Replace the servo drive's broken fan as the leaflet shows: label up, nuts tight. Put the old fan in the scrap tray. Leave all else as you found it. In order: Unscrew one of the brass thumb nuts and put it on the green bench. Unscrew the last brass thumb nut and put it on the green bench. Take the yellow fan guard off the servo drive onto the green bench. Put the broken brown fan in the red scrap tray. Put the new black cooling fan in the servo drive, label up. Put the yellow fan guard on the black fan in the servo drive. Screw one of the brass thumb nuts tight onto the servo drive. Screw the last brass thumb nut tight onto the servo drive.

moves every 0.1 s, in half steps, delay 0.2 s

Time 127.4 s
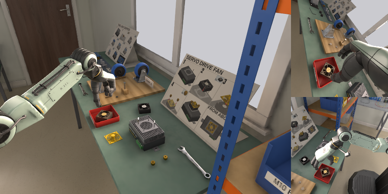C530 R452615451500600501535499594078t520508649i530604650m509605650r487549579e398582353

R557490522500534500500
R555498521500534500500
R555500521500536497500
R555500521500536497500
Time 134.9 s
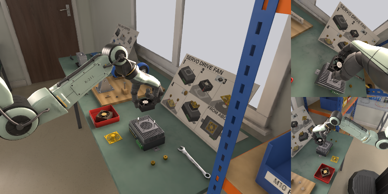C530 R501610427500600501591500542054t520517649i531590650m508591650r487552568e412578359

R502524475499496498500
R502524490
R502514499
hold
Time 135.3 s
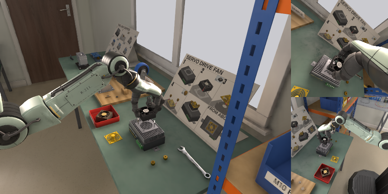C530 R501614418500600500589500547054t520517649i531590650m508590650r487552568e408580353

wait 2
R498502501
R498504501498500501500
R500506500496498501500
R500506500
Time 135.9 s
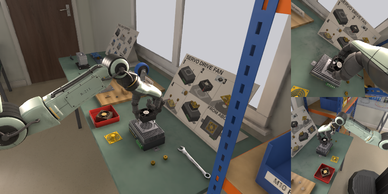C530 R501615418500600500589500546054t520517649i531590650m508591650r487552568e408580353

R500506500500500500500
R500508500
R500508500
R500510500
